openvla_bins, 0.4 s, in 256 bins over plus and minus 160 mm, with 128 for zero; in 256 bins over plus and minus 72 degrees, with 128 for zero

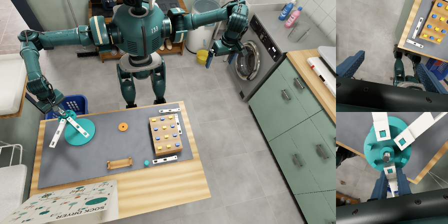R -558 -5 927, -7 49 87, -57 69 -44, 19. L 243 -231 846, -7 49 87, -96 21 -20, 110. Base. Camera 1070, 7 -49 -87

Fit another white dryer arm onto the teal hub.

131 130 127 128 128 128 0 128 128 128 128 128 128 255 128 128 128
